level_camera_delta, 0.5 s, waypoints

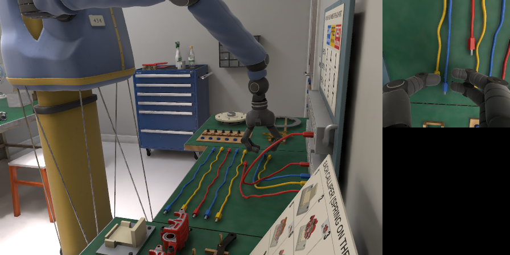R 260 461 1168, 7 100 0, -93 6 37, 20, tips 0 -23 159, 15 19 160, -15 19 160. Base. Camera 499, -1 29 96, 100 5 0

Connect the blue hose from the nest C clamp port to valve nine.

R496531484500504493493t500505499i500497500m500497500 B500500500
